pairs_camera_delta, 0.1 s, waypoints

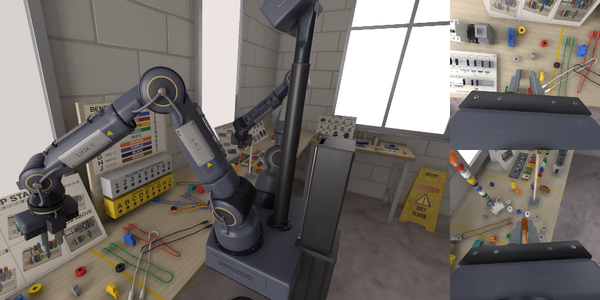R 94 -13 1249, 7 45 89, 99 8 -12, 11. L -449 241 571, -26 87 43, 51 -25 82, 20. Base. Camera 679, 4 -95 -32

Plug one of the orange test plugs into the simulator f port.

R: position x=+17 y=+43 z=+28 rotation rx=-1.3 ry=+0.9 rz=+0.5 grip=-11 | L: position x=+0 y=+0 z=-1 | base forward=+1 left=+0 turn_left=+0.0
